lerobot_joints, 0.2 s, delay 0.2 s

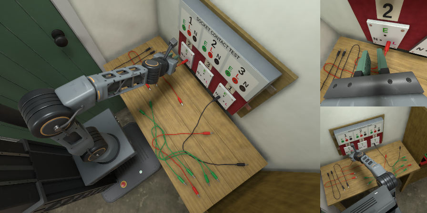R joints -6 3 117 77 15 94, 567 102 951, 78 33 -53, 39 -92 0, 19. Torso joints 315. Base. Camera 294 -270 1541, 15 33 -93, 82 -56 -7
{"j1.pos": -6.2, "j2.pos": 3.2, "j3.pos": 116.9, "j4.pos": 77.0, "j5.pos": 14.5, "j6.pos": 94.0, "grip.pos": 20, "t1.pos": 314.8, "forward.pos": 0.0, "left.pos": 0.0, "turn_left.pos": 0.0}

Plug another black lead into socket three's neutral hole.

{"j1.pos": -1.6, "j2.pos": 6.1, "j3.pos": 114.7, "j4.pos": 75.0, "j5.pos": 41.9, "j6.pos": 78.2, "grip.pos": 20, "t1.pos": 314.8, "forward.pos": 0.0, "left.pos": 0.0, "turn_left.pos": 0.0}
